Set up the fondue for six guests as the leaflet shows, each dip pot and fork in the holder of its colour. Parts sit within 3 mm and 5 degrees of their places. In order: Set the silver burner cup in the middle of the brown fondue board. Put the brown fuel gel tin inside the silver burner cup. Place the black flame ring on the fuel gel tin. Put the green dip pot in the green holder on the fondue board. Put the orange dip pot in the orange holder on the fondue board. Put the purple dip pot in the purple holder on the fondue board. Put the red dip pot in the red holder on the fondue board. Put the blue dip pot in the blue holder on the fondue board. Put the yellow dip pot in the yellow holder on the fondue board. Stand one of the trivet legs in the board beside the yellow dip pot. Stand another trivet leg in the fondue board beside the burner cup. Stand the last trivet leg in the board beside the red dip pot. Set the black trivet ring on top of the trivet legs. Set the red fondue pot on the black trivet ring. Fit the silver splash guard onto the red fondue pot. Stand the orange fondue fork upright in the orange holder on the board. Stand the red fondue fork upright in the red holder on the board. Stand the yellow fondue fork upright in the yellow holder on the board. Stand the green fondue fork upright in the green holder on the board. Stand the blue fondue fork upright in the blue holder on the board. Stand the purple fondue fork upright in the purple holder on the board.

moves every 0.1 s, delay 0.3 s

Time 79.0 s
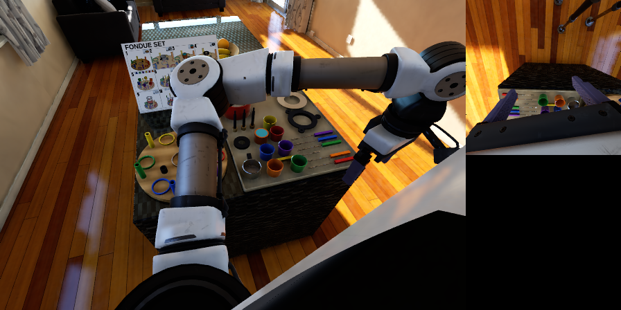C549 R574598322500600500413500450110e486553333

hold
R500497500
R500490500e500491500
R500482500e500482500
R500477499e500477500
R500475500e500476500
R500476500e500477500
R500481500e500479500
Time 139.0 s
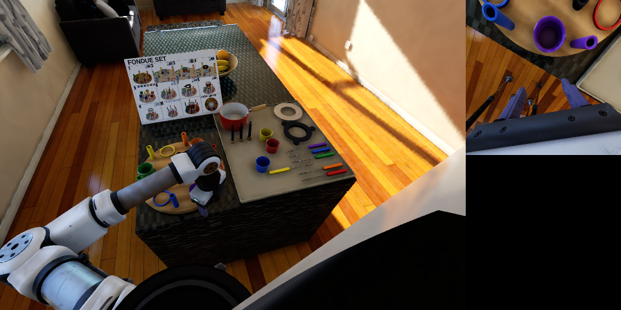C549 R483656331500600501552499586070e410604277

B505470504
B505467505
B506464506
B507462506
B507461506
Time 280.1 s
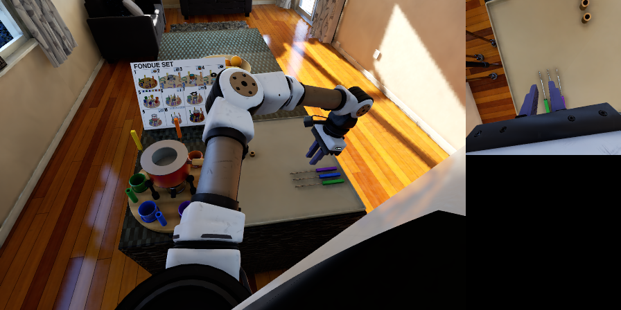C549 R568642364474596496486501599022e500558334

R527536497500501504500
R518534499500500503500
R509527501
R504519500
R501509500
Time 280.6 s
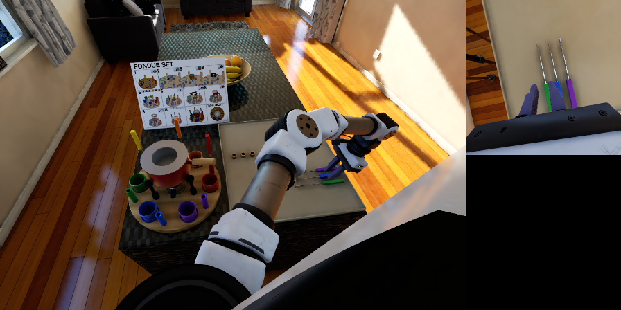C549 R586659362464593495487500599022e530576327

R501503500
hold
hold
R499502501
R498504502
R499506502
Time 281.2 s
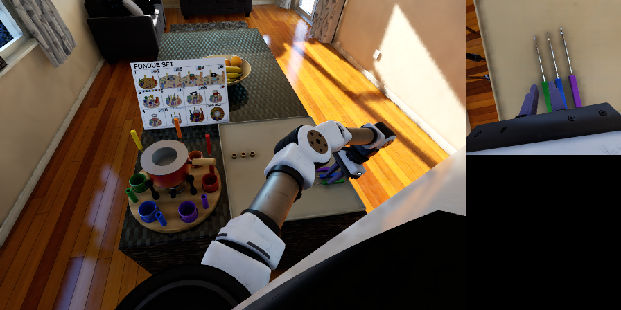C549 R588668363463593495486500599022e536584324

R500507501
R500510500
R500513500
R500510500
R500505500
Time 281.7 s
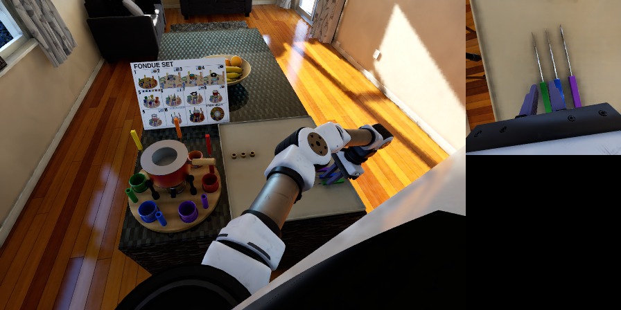C549 R588670363463593495486500599022e536585324

hold
R500501500
R500500500500500500478
hold
R500500500
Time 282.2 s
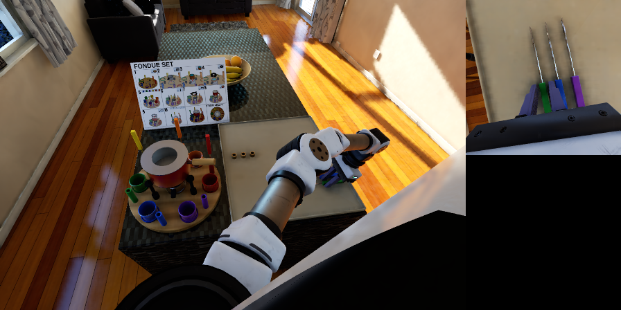C549 R588674363463593495486500599022e537588323

hold
hold
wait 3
R499491500
R499479500
R500467500
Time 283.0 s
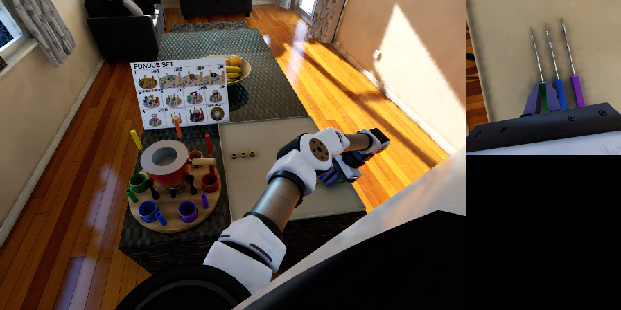C549 R588674363463593495486500599012e537588323

R500458499
R496451499500500499500
R490447498500500497500
R482448498500500496500
R476452497500500494500
